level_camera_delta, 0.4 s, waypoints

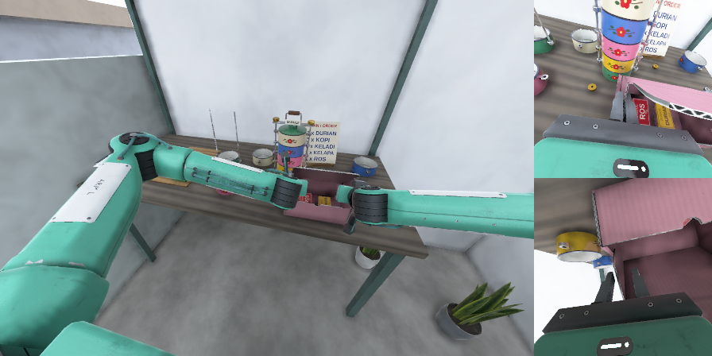R 284 404 471, 21 50 84, -97 -2 25, 32. L 86 404 519, 19 50 84, 98 -2 -21, 2. Base. Camera 536, 0 60 80, 100 0 0

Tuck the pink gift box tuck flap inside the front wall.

R492482470497499506501 L499502500498500500498 B500500500
